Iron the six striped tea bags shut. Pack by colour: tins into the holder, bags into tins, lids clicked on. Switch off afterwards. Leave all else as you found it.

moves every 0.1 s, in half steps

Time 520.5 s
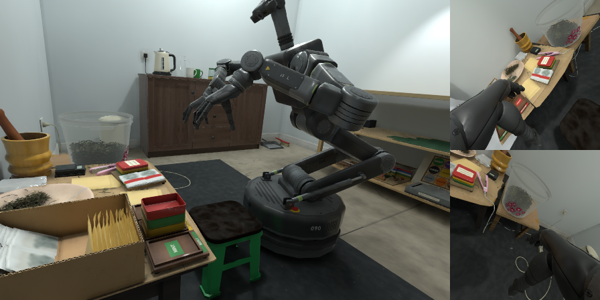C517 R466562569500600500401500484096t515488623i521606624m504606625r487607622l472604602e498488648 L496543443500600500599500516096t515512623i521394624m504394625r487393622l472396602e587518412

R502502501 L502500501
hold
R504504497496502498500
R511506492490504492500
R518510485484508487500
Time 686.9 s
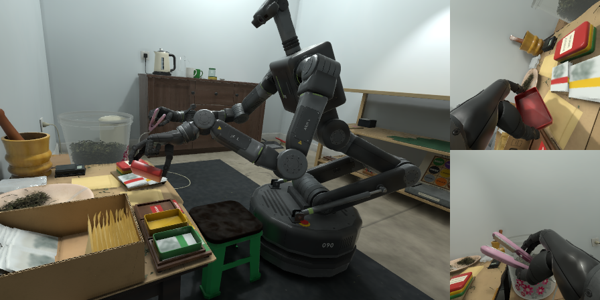C517 R419562545465542416421439503036t513520625i523572625m506570625r490541561l478540555e526553611 L448576425472585455595530498088t515502625i524399626m506399626r490457556l478458551e558568431

L519510465531478497500
L518510464531478497500
L518510464531478494500
L518508464531478494500
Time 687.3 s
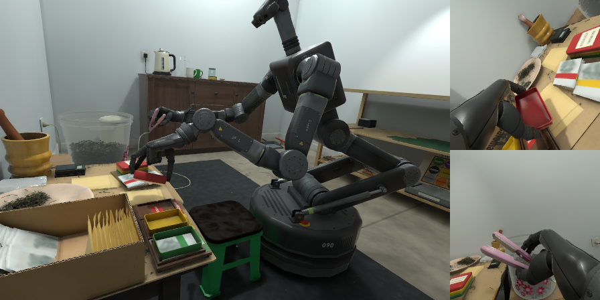C517 R419562545465542416421439503036t513520625i523572625m506570625r490541561l478540555e526553611 L453578417482595475594524522088t515502625i524399626m506399626r490457556l478458551e558568432

L519510462531480497500
L521514457530480496500
L524516452528480495500
L525518446525482496500
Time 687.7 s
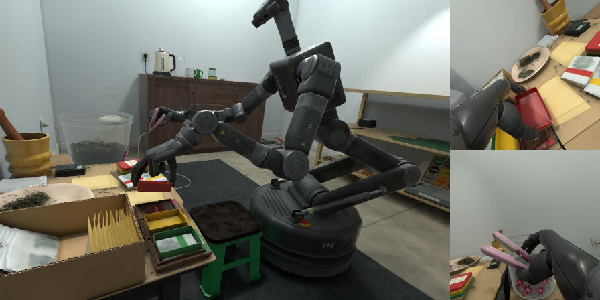C517 R419562545465542416421439503036t513520625i523572625m506570625r490541561l478540555e526553611 L458581408486599494590515541088t515502625i524399626m506399626r490457556l478458551e558568431

L526522441524484497500
L523528446520486497500
Rt501505499 L518530460515490497500
L511528476
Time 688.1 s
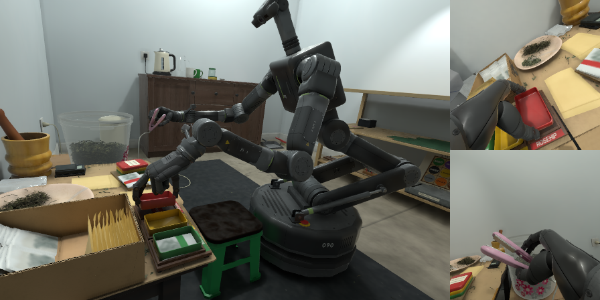C517 R419562545465542416421439503036t514520625i523572625m506570625r490541561l478540555e526553611 L462587399488599507586507550088t515502625i524399626m506399626r490457556l478458551e560567428

L504524493
L501516503
L502508505502500501500
L503510504508500498500
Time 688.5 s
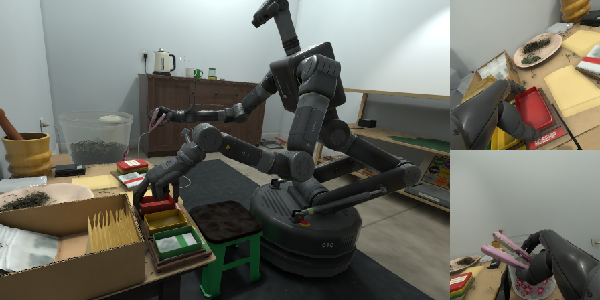C517 R419562545465542416421439503036t514520625i523572625m506570625r490541561l478540555e526553611 L462590399488599508586507550088t515502625i523399626m506399626r490457556l478458551e561567429

L501512498515500497500
L499512493515500497500
L499512493510500499500t500485501i499509502m500507500
L499506497505500498500t500495501i500503501m500502500
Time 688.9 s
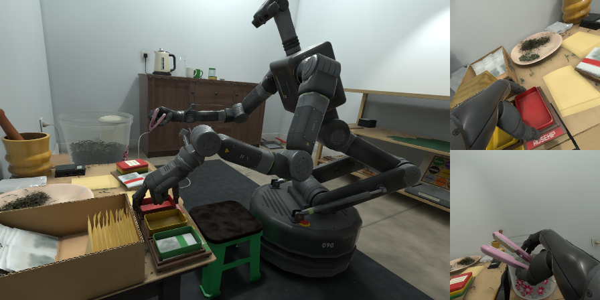C517 R419561545465542416421439503036t514520625i523572625m506570625r490541561l478540555e526553611 L462592399489598517586501550089t515503624i523399626m506400626r490457556l478458551e559567428

L501506498t499500500i500499500m500499500
Lt500500501i500498499m500498500
Lt500500501m500497500
Lt500500501m500497500
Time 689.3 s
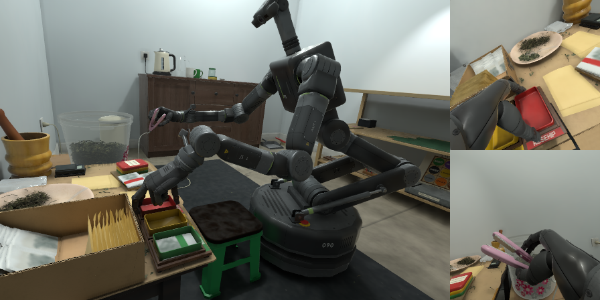C517 R419562545465542416421439503036t514520625i523572625m506570625r490541561l478540555e526553611 L462592398490598518586500550094t515507624i524399626m506397626r490457556l478458551e559566428

Lt500503499i500498499m500497500r500501501l500501501
Lt500505498i500496499m500498500r500501502l501503503
Lt500506498i500495498r500502506l501503504
Lt500504499i500494498m500499500r500501504l501501505
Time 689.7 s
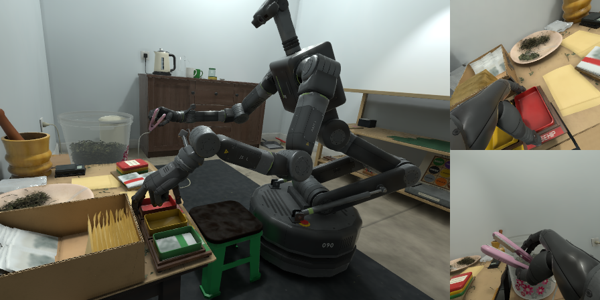C517 R419562545465542416421439503036t514520625i523572625m506570625r490541561l478540555e526553611 L462592398490598518586499550096t515511623i523397625m506395626r490459558l478460553e559566427

Lt500501500i500496499l501500504
Li500497499r500502503
Lr500502503l500500502
Lm500499499r500501503l500500502
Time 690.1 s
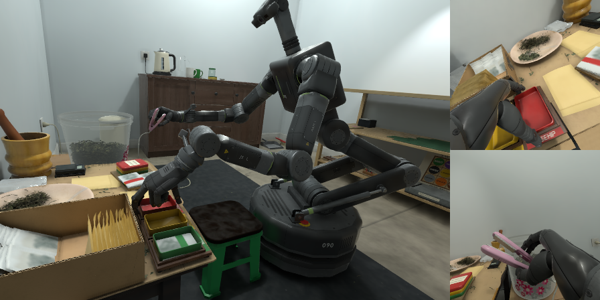C517 R419562545465542416421439503036t514520624i523572625m506570625r490541561l478540555e526553611 L462592398490598518586499550096t515512623i524393624m506394626r490461564l478461558e559566428

Li500501500r500500502
Ll500500501
Lr500499501l501500501
Lr500499501
Lr500499501
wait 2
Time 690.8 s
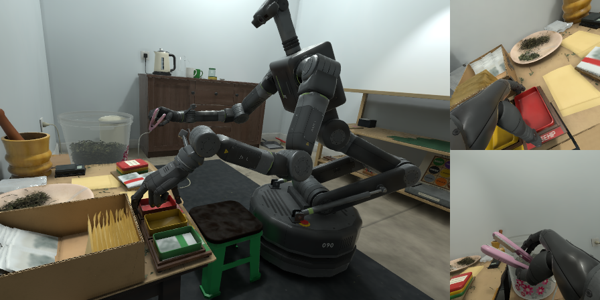C517 R419562545465542416421439503036t514520624i523572625m506570625r490541561l478540555e526553611 L462592398490598518586500550096t515512623i523394624m506394625r490460566l479461559e559566428

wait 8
L502498501
L502480501
L502458501
L498438508499498502500
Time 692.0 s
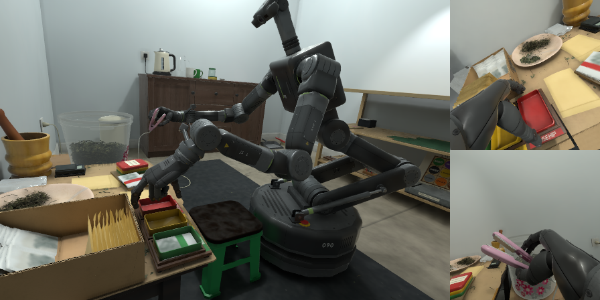C517 R419562545465542416421439503036t514520624i523572625m506570625r490541561l478540555e526553611 L462588399490598518586500550096t515512623i523394624m506394625r490460566l479461559e558566427

L494434519497496501500t500497501i500507501m500504500
L488444543496494498500t500492501i500513501m500509500
L480460569493490496500t500488501i500515501m500513500
L472474592490486497500t500489500i500513500m500513500
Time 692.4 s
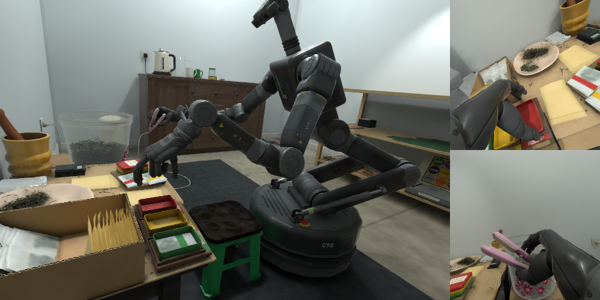C517 R419562545465542416421439503036t514520624i523572625m506570625r490541561l478540555e526553611 L459575410490599513583501556081t515502624i523409625m506404625r490460566l479461559e553565429

L469484606488484498500t500488500i500513500m500513500
L469494611488484498500t500487500i500512500m500512500e461502558
L468496612488484498500t500486500i500505500m500512500e460492535
L467500614489484496500t500489500i500505500m500505500e455480516
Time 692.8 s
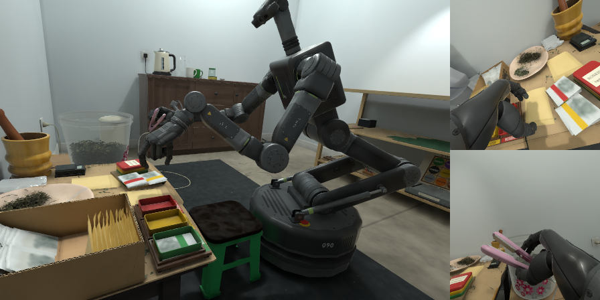C517 R419562545465542416421439503036t514520624i523572625m506570625r490541561l478540555e526553611 L451574433491600503576505565052t515487624i523421625m506419625r490460566l479461559e545565440

L467502610489484496500t500496500m500505500e448472508
L472508601490486497500t500497500e447470510
L476514585492488498500t501497500i500502500m500503500e455478528
L481512563496492500500t500499500i501500500e470486538
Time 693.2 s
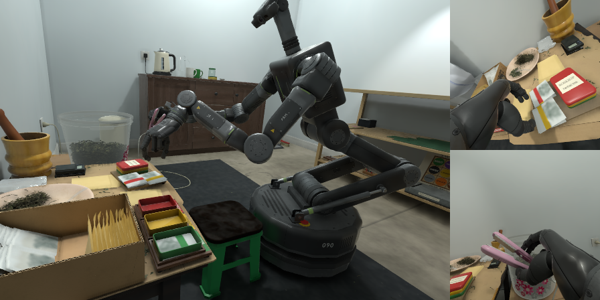C517 R419562545465542416421439503036t514520624i523572625m506570625r490541561l478540555e526553611 L445575453494600494569508572044t515483624i523424625m506423625r490460566l479461559e534560443

L488506543497496501500t500495500i500503500m500503500e482492533
L496504520t500501500i500499500m500500501
Lt500501500i500499500
L502502501m500499500
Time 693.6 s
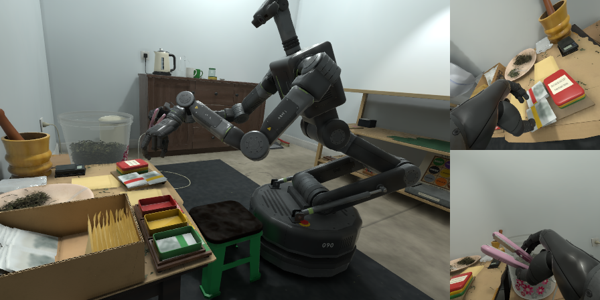C517 R419562545465542416421439503036t514520624i523572625m506570625r490541561l478540555e526553611 L444576456493600493568509573044t515483624i524423625m506423626r490460566l479461559e532559447

L502500501
hold
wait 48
L494538503501500498500t500498500i500501500m500502500
L487572507502498496500t500496500
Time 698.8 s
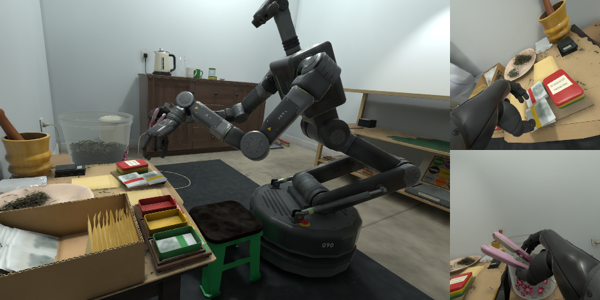C517 R419561545465542416421439503036t514520624i523572625m506570625r490541561l478540555e526552611 L443579457494600494568509573044t515483624i524423625m506424625r490460566l479461559e532559448

L490580506t501491499i500504500m500504499r500500498l500500498
L494560503t500498500i500501500m500501500r500500501l500501500
L496546503t500502500i500501500r500500501
L499532502l500500501
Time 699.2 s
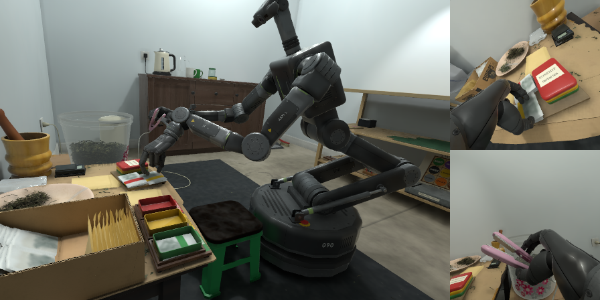C517 R419562545465542416421439503036t514520624i523572625m506570625r490541561l478540555e526553611 L441593458495600494567507574038t515478624i524426625m506426625r490460566l479461559e533561451

L502518501m500499500
L503506499t500499500i500502500m500502500
L504504500t500495500r500500499
L504504502t500498500m500501500r500500499
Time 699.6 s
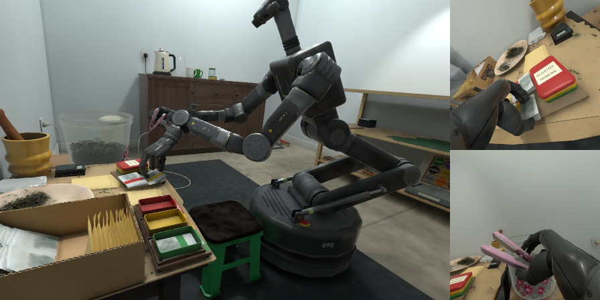C517 R419562545465542416421439503036t514520624i523572625m506570625r490541561l478540555e526552611 L441594458495600494567508573038t515479624i524427625m506427625r490460566l479461559e534561451

L505504503499500502500t500499500
L505504503t500495499i500503500m500503500r500500499l500500499
L505502503497500501500t500496500i500505500m500504501r500500501l501500500
L505502503496500503500r500500501
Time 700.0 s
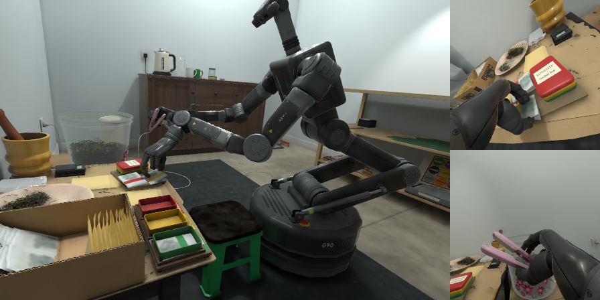C517 R419562545465542416421439503036t514520624i523572625m506570625r490541561l478540555e526553611 L441594459494600493567510573031t515475624i524429625m506429625r490460565l479461559e535562451

L507502504495500504500t500497500i500505500m500504500l500500501
L507502504494500506500t500499500i500501500m500501500
L509502505491500509500t500493499i499504499m500504499r500500498l500500499
L507502504491500509500t501488497i499506498m500506498r500500497l501500497
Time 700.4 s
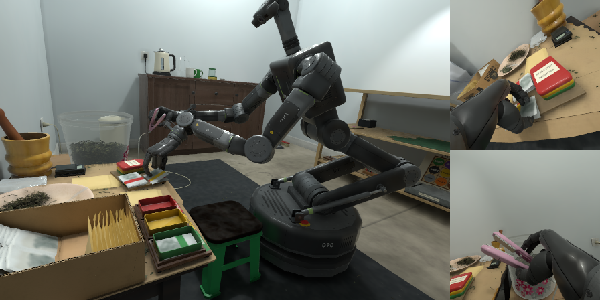C517 R419562545465542416421439503036t514520624i523572625m506570625r490541561l478540555e526553611 L442594459489599488567516573026t515473624i524432625m506431625r490460566l479461560e537563451

L505502503494500506500t501487497i499507499m500507498
Lt501490497i500505499m500506498r500500497l501500497
Lt501492498i500504499r500500497
Lt500496500i500503500m500503500l500500498
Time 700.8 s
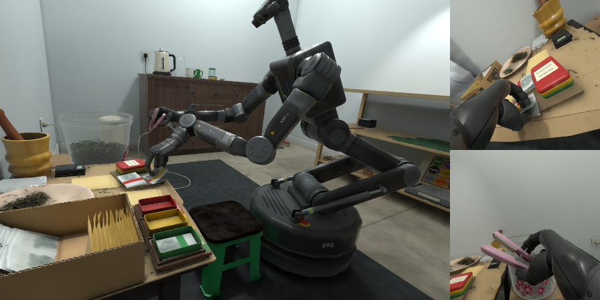C517 R419562545465542416421439503036t514520624i523572625m506570625r490541561l478540555e526553611 L443594460486598485566520572008t516462621i523439624m506438623r490460562l479461556e538564451

Lt500497500r500500497l500500498
Lt500496499i499503500m500503500l500500498
Lt500496499i500504499m500504499r500500497l500499498
Lt500499500i500502500m500502500l500499498
Lt499502501i500501500m500501501r500499498
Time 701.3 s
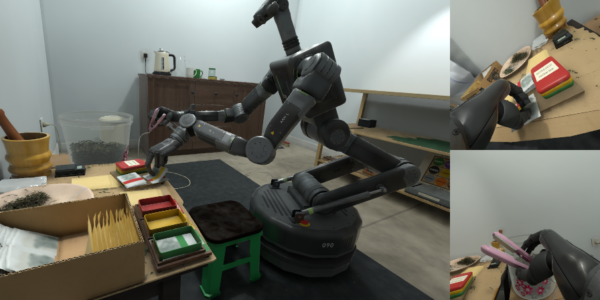C517 R419562545465542416421439503036t514520624i523572625m506570625r490541561l478540555e526553611 L443594460486598485566520572005t516460622i523441624m507440624r491460558l479460553e538564451

Lt499503501m500500501r499498500l500499499
Lt499503501l500500501
Lt500503501r500499502l500500502
Lt500503501i501500500r500500503l500501503
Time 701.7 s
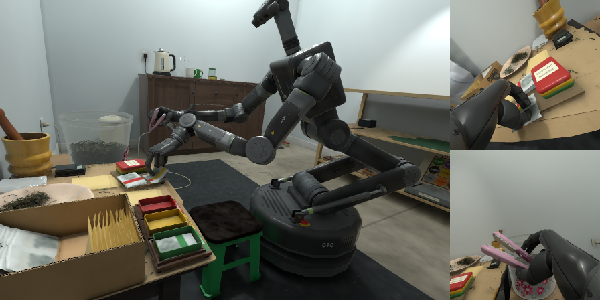C517 R419562545465542416421439503036t514520624i523572625m506570625r490541561l478540555e526553611 L443594460486598485566520572007t516463623i523441625m507440625r490458559l478460554e538564451

Lm500499500r500501503l501501503
Lt500503501i500499500r500501503
Ll501500502
Lt500503501r500500502l500500502
Li500500501
Lt500503501m500500501
Lr500500501
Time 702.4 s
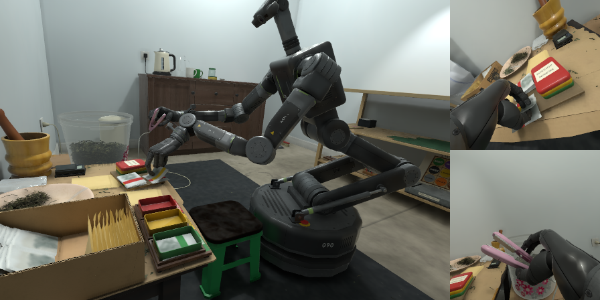C517 R419562545465542416421439503036t514520624i523572625m506570625r490541561l478540555e526553611 L443594460486598485566520572009t515464623i523439625m507439625r490459563l479461558e538564451

hold
Ll500500501
Lr500500501
hold
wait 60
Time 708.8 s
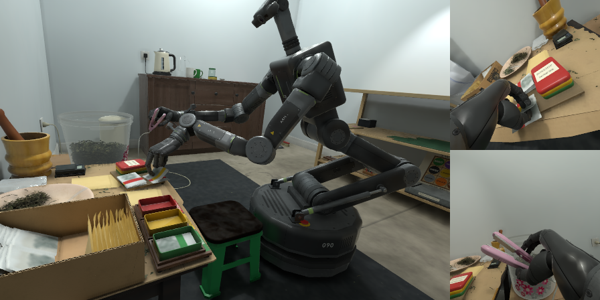C517 R419562545465542416421439503036t514520624i523572625m506570625r490541561l478540555e526553611 L443594460486598485566520572009t515464623i523440626m507439625r490459565l478461559e538564451

hold
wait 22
L499500497511500488500e485490494
L497496494523500479500i500501500
L493492492528500474500i500500499e462470481
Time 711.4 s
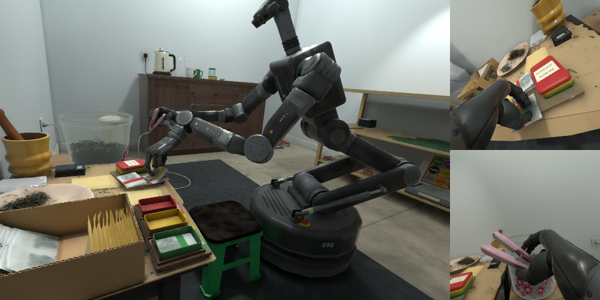C517 R419562545465542416421439503036t514520624i523572625m506570625r490541561l478540555e526553611 L443594459494600493567509573011t515466624i523440626m507439625r490459565l478461559e535562450

L491490491525500475500i500501500m500501500r500500501l501500501e461468479
L493490492509500491500
L499494497493500508500t500498500i500502500m500503500
L502496501480500519500t500497499m500502499
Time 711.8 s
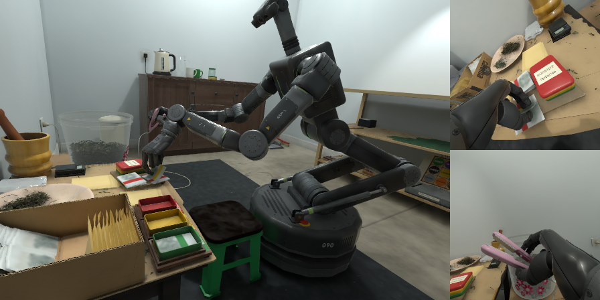C517 R419562545465542416421439503036t514520624i523572625m506570625r490541561l478540555e526553611 L442592459501600501568499574011t515466624i523441626m507440625r490459566l479461559e531559448

L503496499475500525500t500494499i500502499m500503499r500500497l500500498
L504500502474500527500i500502499
L504500505474500527500r500500497l500500497
L504500505472500526500r500500497
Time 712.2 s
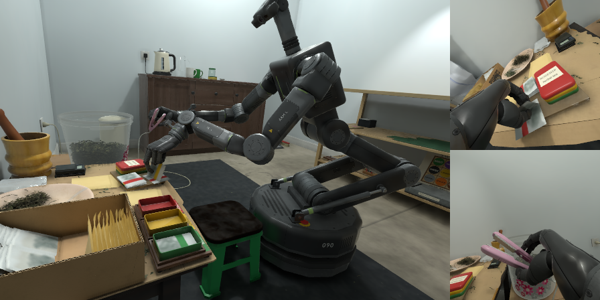C517 R419561545465542416421439503036t514520624i523572625m506570625r490541561l478540555e526553611 L441591458483597482565525571003t515461623i524443625m507443624r490459563l479461557e536562447

L505500503471500527500t500498500i500501500m500501500l500500498
L505502503471500527500r500500497l500499498
L505504503475500525500m500502500r500499498l500499498
L503504504485500515500t500498499i500502500
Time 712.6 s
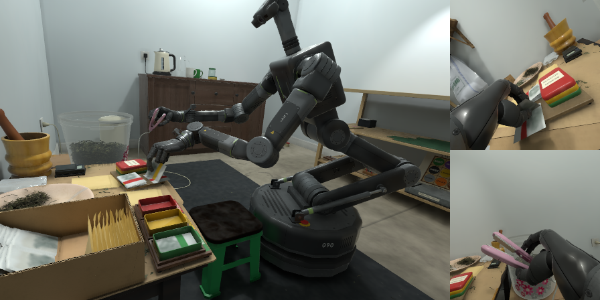C517 R419562545465542416421439503036t514520624i523572625m506570625r490541561l478540555e526553611 L441590458466586463558551563002t515461624i524443625m507443625r490459560l478460555e539564448

L502502501494500506500
Lt500497499i499503500m499502499
Ll500500499
hold
Li500502499m500502499
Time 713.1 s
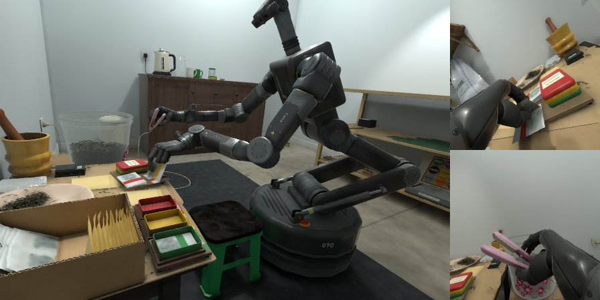C517 R419562545465542416421439503036t514520624i523572625m506570625r490541561l478540555e526553611 L441590458463584460557554562002t515461624i523444625m506444625r490459559l478460553e539564448

hold
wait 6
L501478498502504501500e496494486
L503456499504508502500e497492476
L502442501505514503500
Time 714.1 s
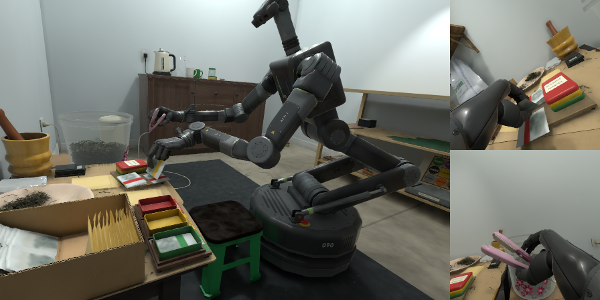C517 R419561545465542416421439503036t514520624i523572625m506570625r490541561l478540555e526552611 L441586458462584463558554561002t515461624i524445625m506444625r490459559l478460553e539563445

L503440504510518503500
L504436505513524505500
L505432507514530508500
L505430507516532509500e510488444
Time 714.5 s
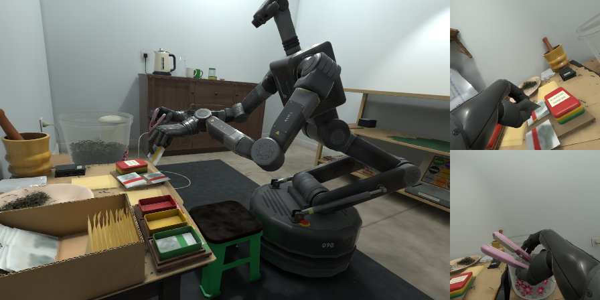C517 R419562545465542416421439503036t514520624i523572625m506570625r490541561l478540555e526553611 L442574460455586475565551556002t515461624i524445625m506444625r490459559l478460553e542563437

R501500494 L504428509516534509500e506482444
R501502464 L504428509516534509500e506480448
R503500433 L504428509516534509500e505478450
R503502415 L505432512516534509500e503476454
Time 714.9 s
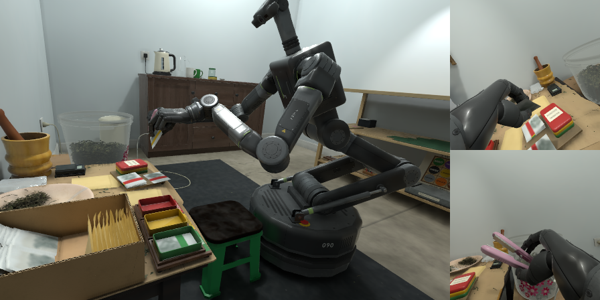C517 R419562538465542416421439502036t514520624i523572625m506570625r490541561l478540555e525554608 L442556463445584499575550543002t515461624i524445625m506444625r490459559l478460553e543559425

R503500415 L504434514517532507500e502474455
R504502418 L504444514517532507500e503474458
R504502418 L504454514516534509500e508474456
R502502417 L503464515516534509500e509476459
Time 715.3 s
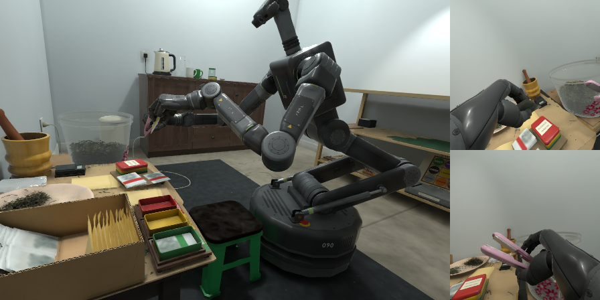C517 R420562519465542416421439503036t514520624i523572625m506570625r490541561l478540555e522556599 L443544467443579523582550529002t515461624i524445625m506444625r490459559l478460553e544553416

R502500417 L503464515517532507500e508472461
R502502417 L504470518517532507500e507472463
R502500417 L504470518516534509500
R502502417 L503470520516534509500
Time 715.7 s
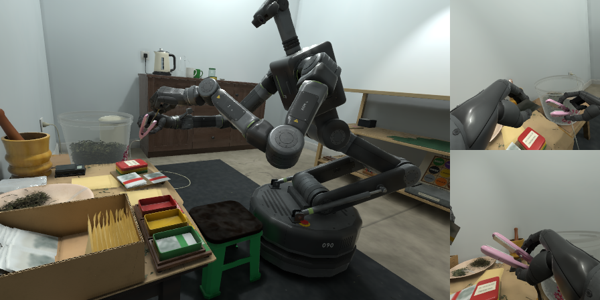C517 R420562501465542416421439503036t514520624i523572625m506570625r490541561l478540555e519557587 L443537472447572545584552514002t515461624i524445625m506444625r490459559l478460553e546547408

R505502421 L501468519517532507500
R504502438 L501476514513524505500
R502500460 L502486508509516505500
R502500480499498502500 L503494506505508503500
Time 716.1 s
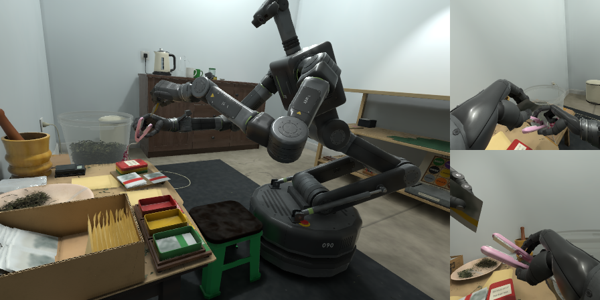C517 R421563489465542416421439502036t514520624i523572625m506570625r490541561l478540555e517558576 L443531475453565560583555505002t515461624i524445625m506444625r490459559l478460553e545541403

hold
R502500501500500500500
hold
hold
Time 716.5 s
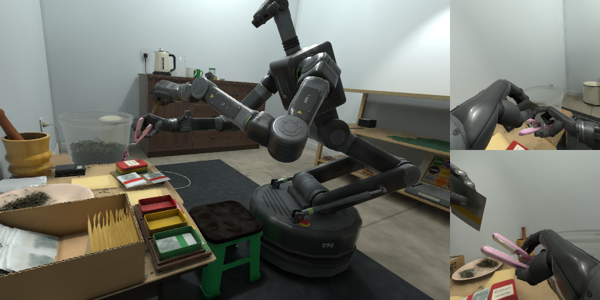C517 R421563487465542416421439502036t514520624i523572625m506570625r490541561l478540555e517558575 L443531476454564562583556504002t515461624i524445625m506444625r490459559l478460553e545541403

hold
hold
hold
hold
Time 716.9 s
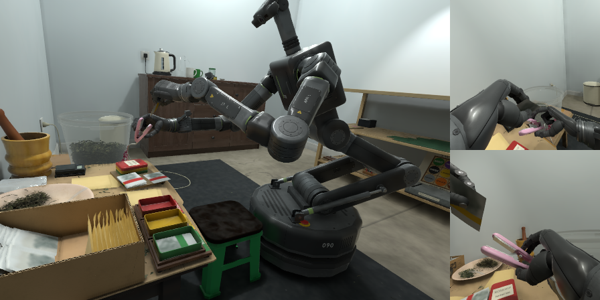C517 R421563487465542416421439502036t514520624i523572625m506570625r490541561l478540555e517558575 L443531476454564562583556504002t515461624i524445625m506444625r490459559l478460553e545541403

hold
hold
hold
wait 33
L493516501505500503500
